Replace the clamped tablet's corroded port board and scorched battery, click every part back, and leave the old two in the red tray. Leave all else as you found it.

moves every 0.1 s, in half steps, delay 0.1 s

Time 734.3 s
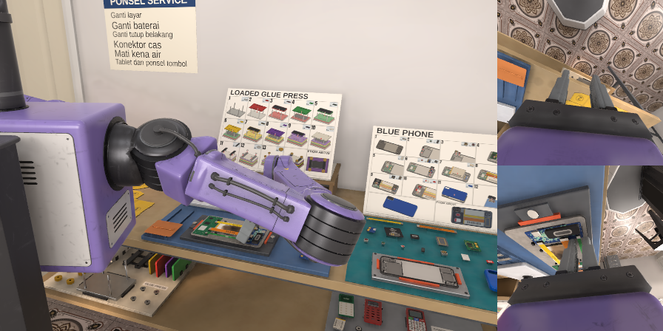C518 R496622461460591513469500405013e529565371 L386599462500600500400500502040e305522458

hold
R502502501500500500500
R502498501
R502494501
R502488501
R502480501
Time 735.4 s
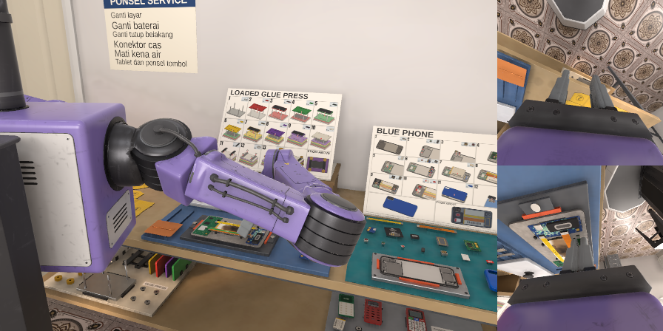C518 R496618461460591514468500405004e529565371 L386599462500600500400500502040e305522458

hold
R480492515
R461486532
R433486554
R417492567
R406496573502500501500
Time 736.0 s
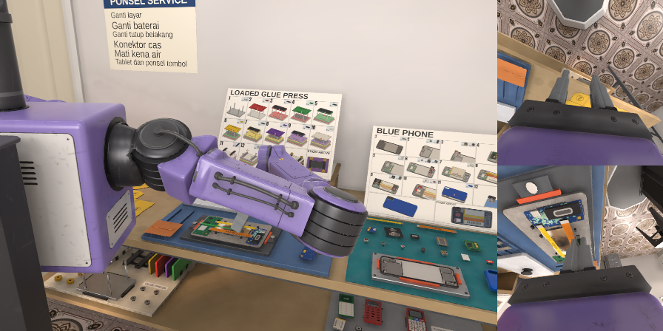C518 R491617466460591513468500405004e532564377 L386599462500600500400500502040e305522458

R402498575
R404498574
R408498575e485352664
R408504575e461376659
R405514572500500503500
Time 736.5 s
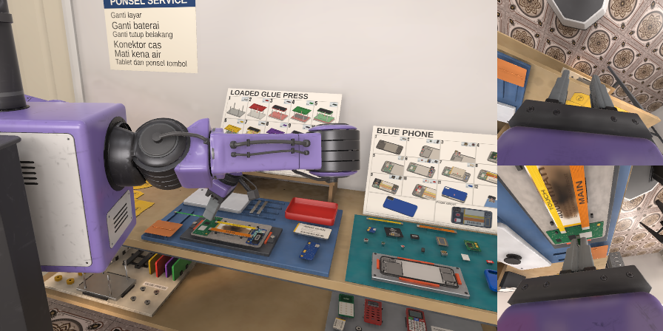C518 R471616482461591513468500405004e536541408 L386599462500600500400500502040e305522458

R417532561
R436544546
R463548526
R483540512
R495526503
